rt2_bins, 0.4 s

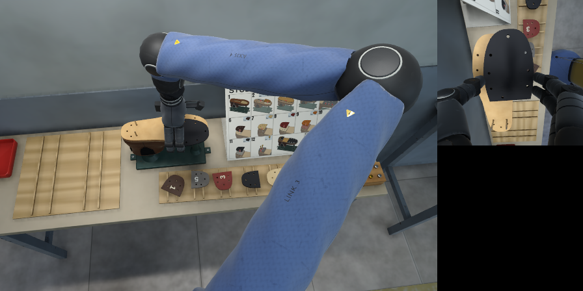R 710 -269 1014, 0 1 -100, -99 13 0, 94, tips 0 -61 176, 15 55 178, -15 56 178. Base. Camera 197 -319 1898, 45 -7 -89, -12 -99 2

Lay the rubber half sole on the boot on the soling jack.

0 132 127 127 128 128 128 121 128 128 128 128 128 128 128 128 128 128 128 128
